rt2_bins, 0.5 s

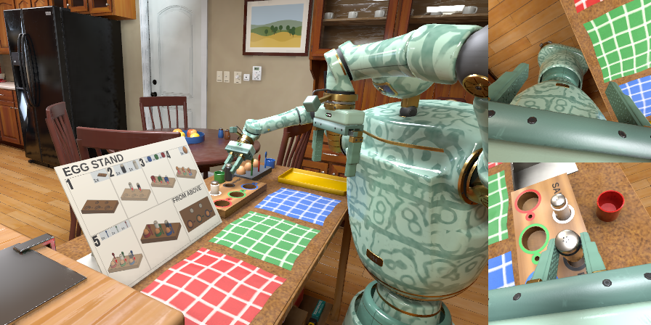R 389 -553 879, 63 41 -66, 55 -84 1, 31. L 348 13 1064, 0 0 -100, 0 -100 0, 110. Base. Camera 788 571 1252, -37 -89 -28, -93 37 4

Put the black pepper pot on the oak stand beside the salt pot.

0 128 128 118 128 128 128 195 128 128 128 128 128 128 0 128 128 128
